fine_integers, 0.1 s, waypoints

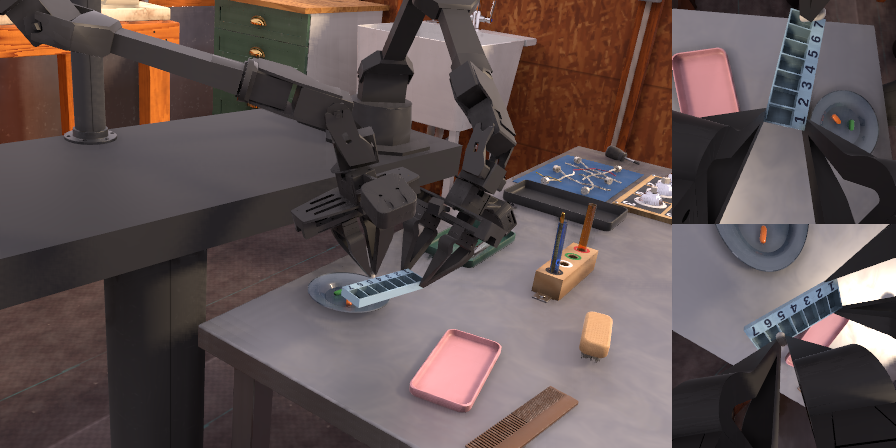R 449 16 120, 16 26 -95, 32 90 30, 7. L 457 104 88, -9 -49 -87, -99 17 1, 35. Camera 930 -584 489, -62 68 -38, 71 70 9
44877,1573,11968,5317,29467,4303,655,45717,10420,8817,17451,-20586,4594,3457

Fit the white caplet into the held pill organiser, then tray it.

44976,1739,11951,5212,29400,4299,200,45719,10420,8817,17330,-20668,4557,2976
